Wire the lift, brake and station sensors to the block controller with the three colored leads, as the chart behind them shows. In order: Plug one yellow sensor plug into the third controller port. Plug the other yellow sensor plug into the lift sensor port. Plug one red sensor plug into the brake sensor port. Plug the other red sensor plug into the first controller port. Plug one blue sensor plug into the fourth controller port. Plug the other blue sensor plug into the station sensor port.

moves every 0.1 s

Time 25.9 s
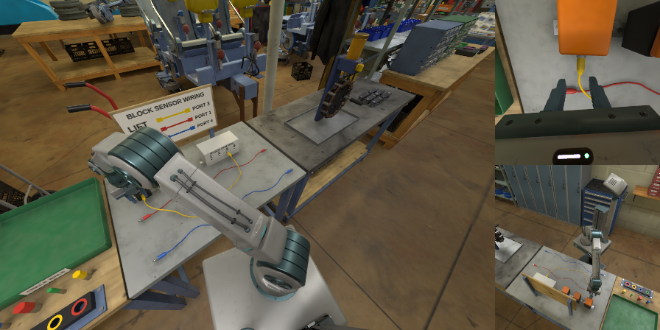C549 R385660340500600500569500572036e452559306

R504498492500473500500
R504499491500472500500
R504499490500471500500
R504500491500471500500
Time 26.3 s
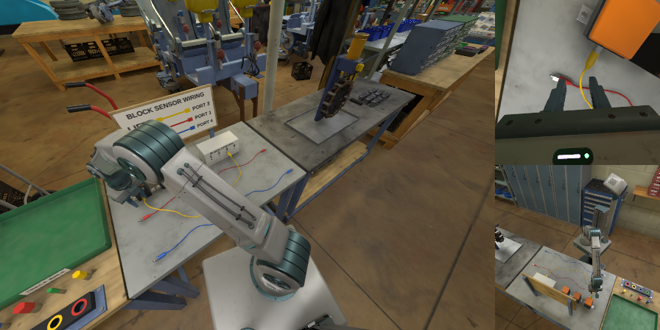C549 R386660336500600500532500595036e455556307

R503501491500471500500
R503502491500471499500
R503502490500471499500
R504502491500471500500
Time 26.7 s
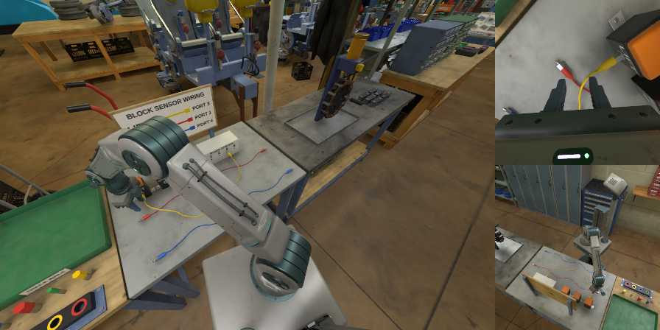C549 R388661332500600500488500599036e457555309

R503502491500471500500
R503503491500471500500
R503505491500473500500
R503505492500476500500
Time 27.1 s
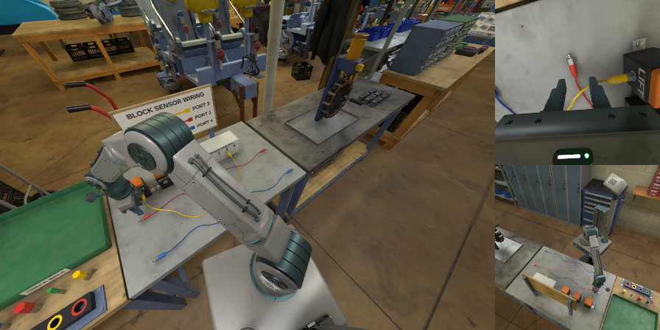C549 R389662328500600500453500588036e459554311

R502506494500483500500
R501508496500491500500
R501508498500496500500
hold
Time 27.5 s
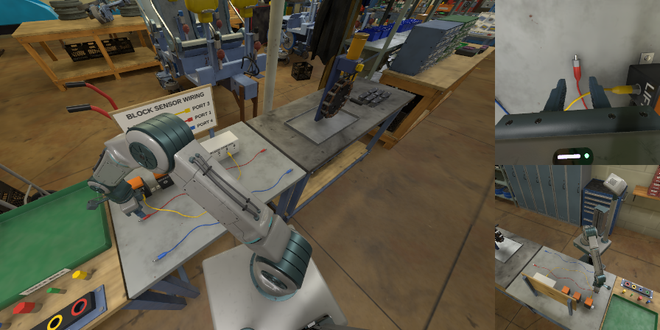C549 R389665326500600500438500578036e459555312

hold
hold
hold
R499512500
R499524499
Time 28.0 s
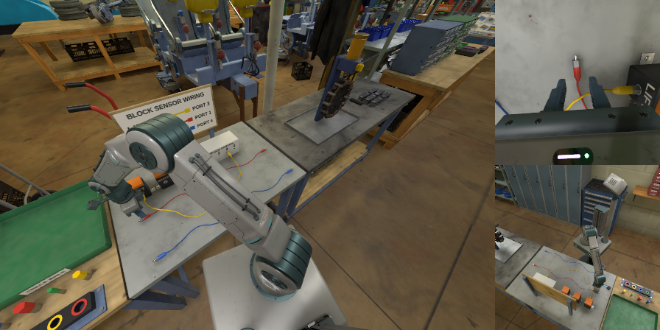C549 R389667327500600500438500578036e458556312

R499528499
R500524500
R501515500
R500507500
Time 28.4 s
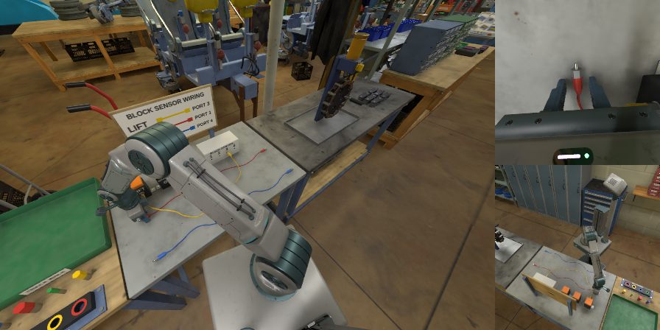C549 R389677326500600500438500578036e454561313

R500503500
hold
hold
R500499501500500500464
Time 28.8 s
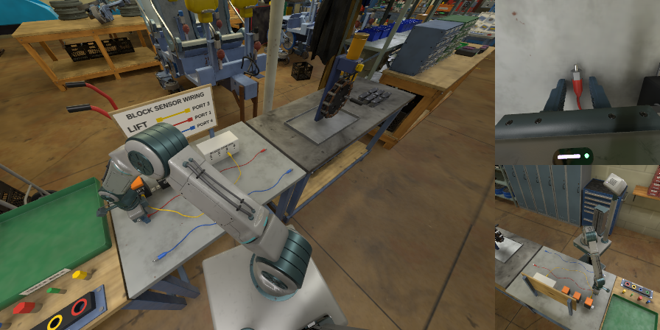C549 R389678326500600500438500578036e454561314

hold
R500500500
hold
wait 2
R501491500
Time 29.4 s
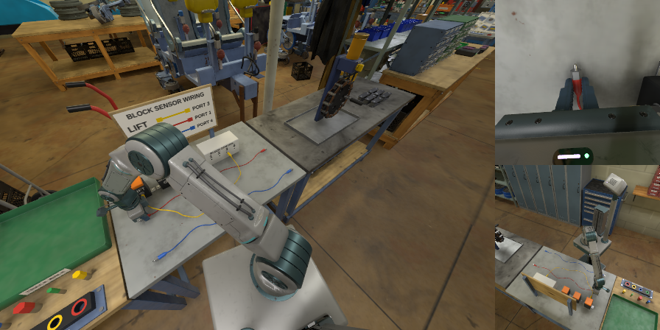C549 R389678326500600500438500578013e454562314

R501482500
R501477501499504500500
R501477501499510500500
R503478503500517500500
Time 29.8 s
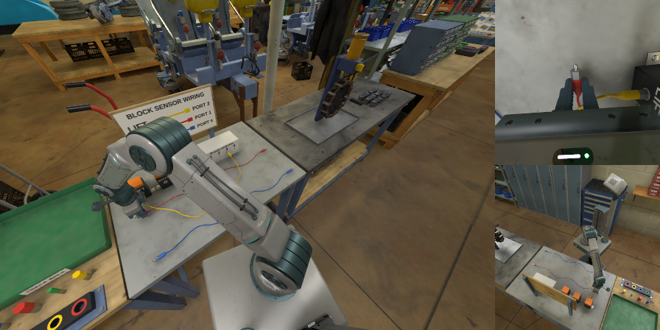C549 R389669327500600499444500583013e457557313

R507479505500522499500
R510482509500526499500
R512485513500527500500
R514488514500527500500
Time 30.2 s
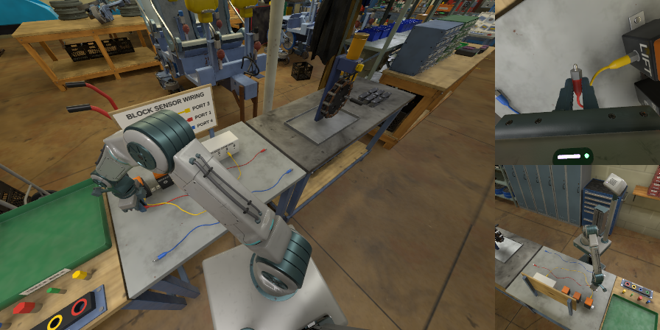C549 R393661330500600500477500597013e461551310

R516492515500528500500
R517495515500528500500
R517497515500527500500
R517498516500527500500
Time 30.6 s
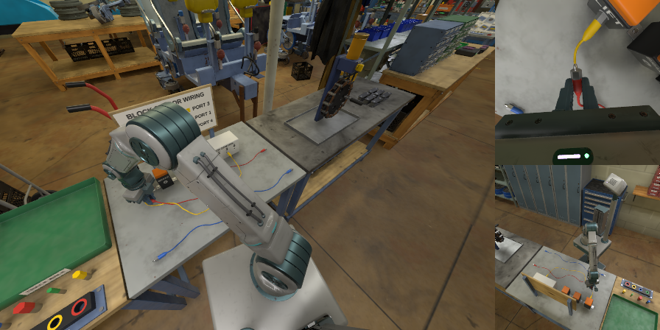C549 R400659337500600500519500598013e465548309

R516500517500527499500
R516502517500527499500e500498497
R515502517500527500500
R513502518500527500500
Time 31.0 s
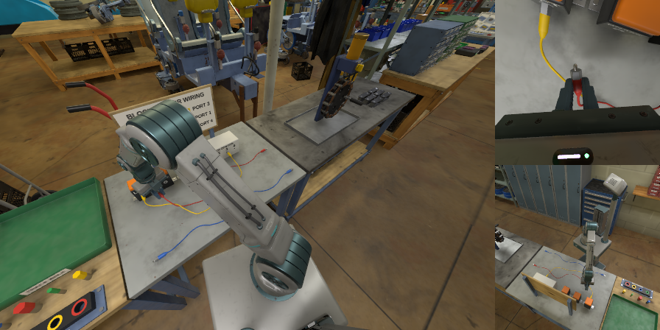C549 R407659344500600499557500582013e465547308

R512504520500525500500
R508508520500519500500
R503510519501513500500
R497511517501507500500
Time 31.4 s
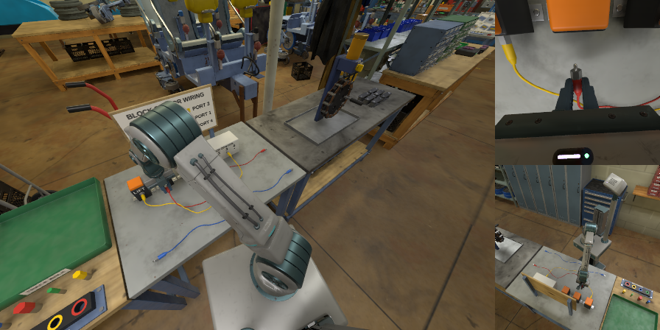C549 R410662353500600500579500562013e464549311

R493511514
R495508509500500500500
hold
R500499500
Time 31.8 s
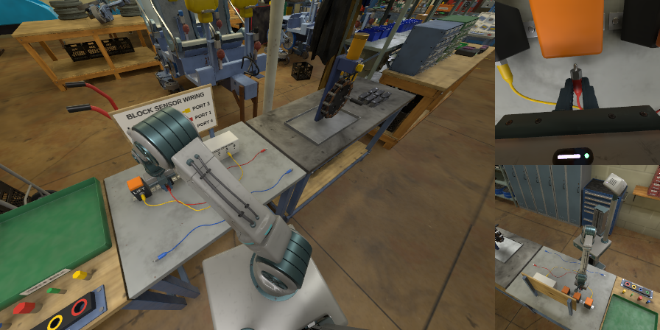C549 R408666357501600500580500560013e462553314

hold
hold
R497505504
R494509508500501501500
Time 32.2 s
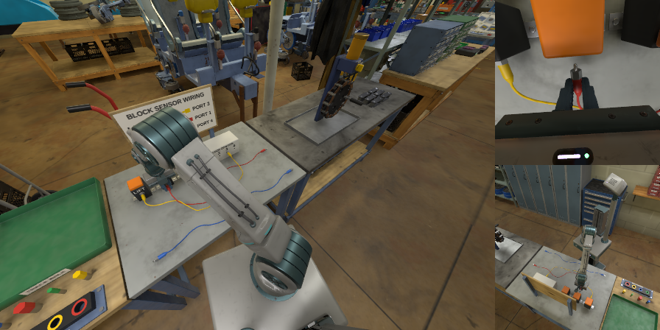C549 R407666357500600500580500560013e461554314

R494508508
R495503506
R496500505
R495500507
